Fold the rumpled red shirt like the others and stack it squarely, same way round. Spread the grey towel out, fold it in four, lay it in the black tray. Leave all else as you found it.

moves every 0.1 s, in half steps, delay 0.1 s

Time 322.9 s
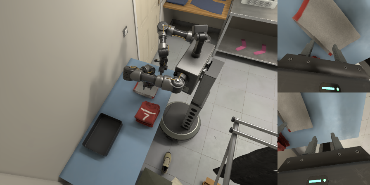C559 R534850518500600495542504591046e534758576 L495868484483598504598517509061e460767458

R525490544503500499500 L538510500497532503500
R523492544503500499500e521478532 L537510502497530503500
R522494541504500499500e517472525 L535510501497528503503
R521494539 L533510502497526503500
R520494536503500499500 L531510502499526504504e528510549
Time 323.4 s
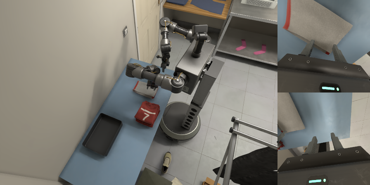C559 R540848529500600498542502591046e539754585 L504871484482598506597519482063e465772470

R518494535503500499500 L528510503499524504500e534498556
R515496532 L527510502499520504500e533498553
R514498528502500501500 L525508502497518501500e527502539
R511498523 L521508501497516501500e520510528
R511498518503500499500 L515506501499514502500
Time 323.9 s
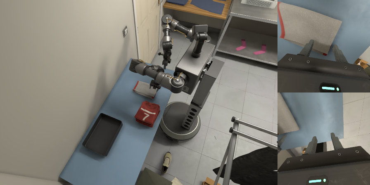C559 R544847537500600499542501591046e544752591 L511873485480598508591521464065e472773482

R506498513 L511504499499510502500
hold
R501500503
hold
hold
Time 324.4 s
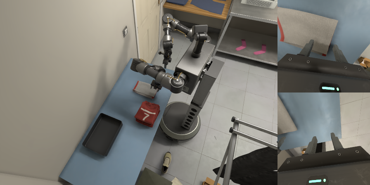C559 R545847539500600500542500591046e546752594 L513874485480598509588522459065e475775485

L500508500
L500520500
L500530500
L499534502
L500538500501498498500
L498538499
